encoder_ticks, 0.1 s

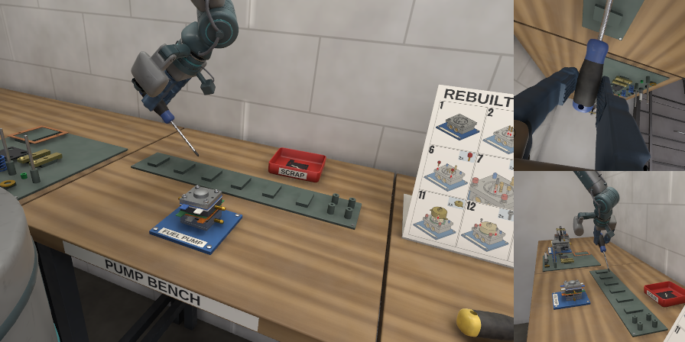R joints 10 40 104 52 58 -137, 577 71 164, 2 68 -74, -100 2 -1, 32. Torso joints 290. Base. Camera -52 -417 372, 85 30 -43, 36 -93 7
2163,2498,3227,2644,2705,490,32,290,0,0,2048

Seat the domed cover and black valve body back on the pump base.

2171,2516,3222,2662,2707,465,0,291,0,0,2048
